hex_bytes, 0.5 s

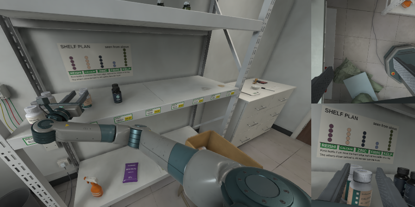R -404 236 566, -8 -15 99, 100 0 8, 55. L -709 3 -103, 0 100 0, 76 0 64, 128. Base. Head -40 28. Camera 1107, 0 46 89, 100 0 0

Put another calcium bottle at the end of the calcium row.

7E0A8C62FA889B991B9238018047FF800800800000800800800800800
